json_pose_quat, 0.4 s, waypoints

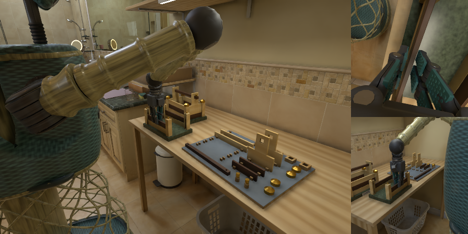R 481 146 82, 0 0 -100, 94 35 0, 17. Base. Camera 283 -859 491, 27 89 -36, 95 -30 -3
{"arm": {"position": [0.481, 0.146, 0.082], "rotation": [0.001, -0.569, -0.822, 0.000], "gripper": 0.017}, "base": [0.000, 0.000, 0.000]}

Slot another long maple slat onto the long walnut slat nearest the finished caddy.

{"arm": {"position": [0.481, 0.146, 0.088], "rotation": [0.001, -0.571, -0.821, 0.000], "gripper": 0.030}, "base": [0.000, 0.000, -0.001]}
